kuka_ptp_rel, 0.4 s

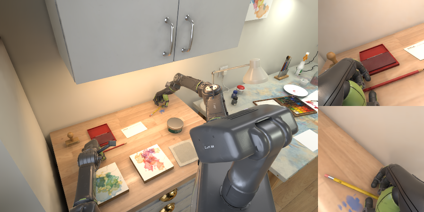R joints 69 89 -89 43 136 -59 -30, 349 -718 2, 0 36 -93, 92 -37 -14, 12, tips 17 27 107, 18 65 107, 6 44 69, -10 42 60, -22 40 54. L joints 77 -14 -93 47 -97 29 -156, 534 -286 5, -11 -40 -91, -73 65 -20, 12, tips 17 -28 106, 18 -67 108, 6 -43 74, -10 -40 66, -21 -39 60. Torso joints 383. Camera 149 272 774, 16 -78 -60, -97 -23 4

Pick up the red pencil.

R: PTP_REL {A1 4.13, A2 1.52, A3 4.60, A4 1.51, A5 -8.43, A6 -4.70, A7 4.70}
R: GRIP(15.9)
R: SET_thumb({thumb_x 0.6, thumb_y 0.3, thumb_z -1.5})
R: SET_middle({middle_x 0.0, middle_y 0.3, middle_z 2.3})
R: SET_ring({ring_x 0.1, ring_y 0.2, ring_z 2.2})
R: SET_little({little_x -0.3, little_y -0.6, little_z 2.6})
L: PTP_REL {A1 -1.01, A2 -0.65, A3 -0.14, A4 -1.48, A5 0.23, A6 -0.59, A7 -1.04}
L: GRIP(12.3)
